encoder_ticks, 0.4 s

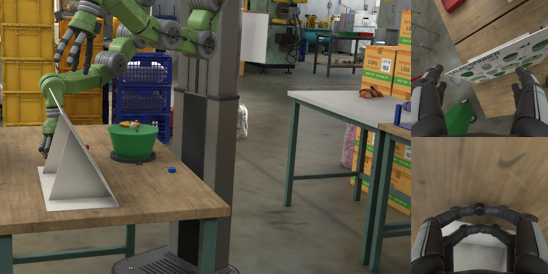R joints -17 9 31 46 161 99 -9, 532 -9 10, 1 21 -98, -100 10 1, 12, tips 19 -14 130, 18 15 130, -18 6 130, -18 -6 130. L joints 5 11 79 38 52 -137 86, 631 247 370, 34 3 -94, -72 -63 -28, 126, tips 18 74 147, 18 -74 147, -18 -74 147, -18 74 147. Torso joints 796. Base. Camera 1468 1708 572, -66 -71 -23, -74 67 5
1856,2154,2400,2575,3882,3174,1947,12,19,-14,130,18,15,130,-18,6,130,-18,-6,130,2107,2172,2945,2478,2640,487,3032,126,18,74,147,18,-74,147,-18,-74,147,-18,74,147,796,0,0,2048

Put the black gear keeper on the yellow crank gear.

1876,2003,2527,2721,3781,3314,2091,0,19,-7,127,18,4,124,-18,-5,124,-18,5,124,2107,2171,2945,2478,2640,487,3032,126,18,74,147,18,-74,147,-18,-74,147,-18,74,147,796,0,0,2048
